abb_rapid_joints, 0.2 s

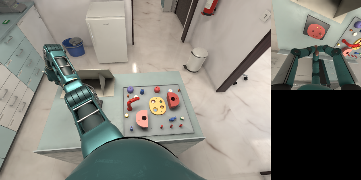R joints -31 60 47 24 -86 137, 570 331 1135, -8 -14 -99, -21 -97 16, 8, tips 0 -10 152, 12 7 151, -11 6 151. Torso joints 837. Base. Head -5 54. Camera 102 -6 1722, 58 -5 -81, -9 -100 0
MoveAbsJ [-30.9,60.2,46.6,23.8,-86.3,136.8], vmax, fine, tool0;
g_MoveTo 7.6;
Set_thumb [0.0,-10.4,151.6];
Set_index [11.6,6.7,151.5];
Set_middle [-11.0,6.3,151.2];
Set_torso [837.0];
Set_base [0.0,0.0,0.0];
Set_head [-4.9,54.5];

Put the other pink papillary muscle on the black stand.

MoveAbsJ [-30.9,60.4,46.4,23.8,-86.3,136.8], vmax, fine, tool0;
g_MoveTo 0.0;
Set_thumb [0.0,3.1,143.9];
Set_index [-5.6,-3.3,140.4];
Set_middle [5.1,-2.7,141.2];
Set_torso [822.1];
Set_base [-0.1,0.0,0.0];
Set_head [-4.8,54.5];
